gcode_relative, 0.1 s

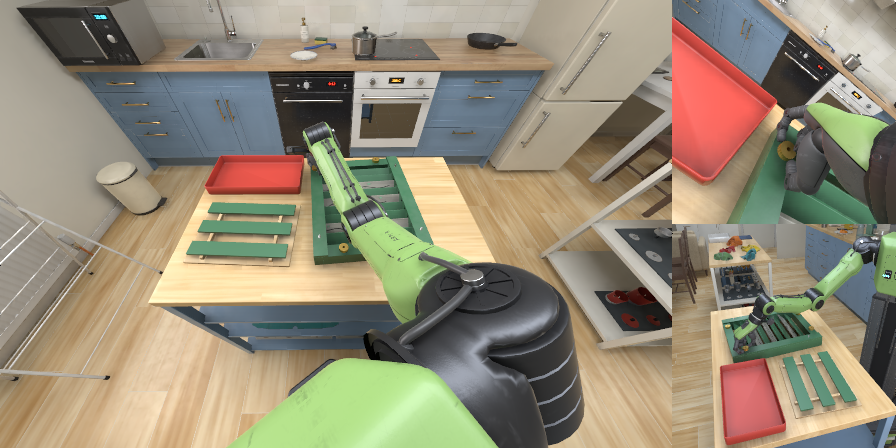R 701 -366 52, 0 0 -100, 87 -50 0, 8, tips 3 31 106, 31 64 108, 7 44 71, -10 42 64. Base. Head -35 52. Camera 112 -44 585, 51 -35 -79, -57 -82 0

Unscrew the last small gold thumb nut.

G91 G1 X0.0 Y0.0 Z0.0 A0.0 B0.0 C0.0 S14.0
M100 (thumb) 5.4 -1.4 0.0
M100 (index) -5.3 1.7 0.1
